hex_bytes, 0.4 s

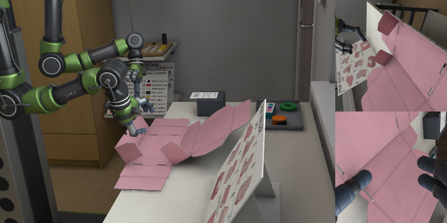R -113 507 1234, 39 62 68, 29 -78 55, 53, tips 0 -31 145, 12 38 147, -12 39 147. L -170 504 1524, -5 42 -91, 4 91 42, 126, tips 0 76 145, 12 -74 146, -12 -74 147. Base. Camera 1390, -3 36 93, 100 8 0

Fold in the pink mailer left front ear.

7FB8659FCA0487470AB218008498008007BA8018007BA8008E091B7A5995851838000800800800800800800800800800800800800
